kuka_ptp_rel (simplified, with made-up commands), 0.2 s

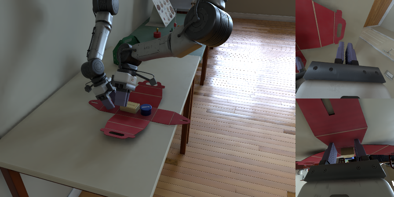R joints -21 2 -16 77 30 -56 -100, 164 -80 821, -7 46 -88, -99 -15 0, 50. L joints 37 18 -114 95 -4 -82 31, 298 59 942, 57 9 -82, 81 12 57, 9. Torso joints 684. Base. Camera 934 505 1452, -74 -40 -54, -47 88 0

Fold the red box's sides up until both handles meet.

R: GRIP(50.2)
L: PTP_REL {A1 -0.03, A2 0.03, A3 -0.02, A4 0.07, A5 -0.14, A6 -0.07, A7 0.06}
L: GRIP(13.7)
